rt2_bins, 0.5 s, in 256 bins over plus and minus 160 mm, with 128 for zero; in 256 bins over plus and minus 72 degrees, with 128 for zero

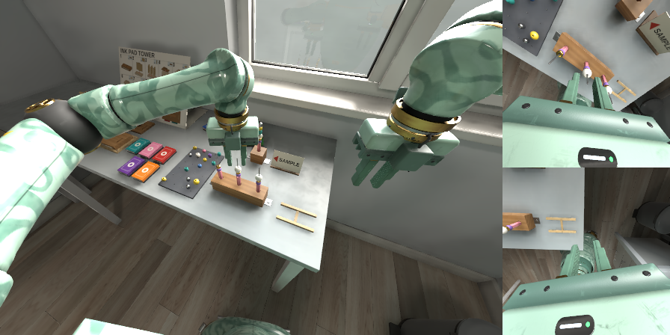R 440 -188 212, 0 1 -100, 0 -100 -1, 26. L 513 95 151, 1 0 -100, 17 -99 1, 26. Base. Camera 205 11 475, 66 9 -74, 14 -99 0

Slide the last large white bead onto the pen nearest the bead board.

0 128 128 128 128 128 128 194 165 181 139 128 128 103 195 128 128 128
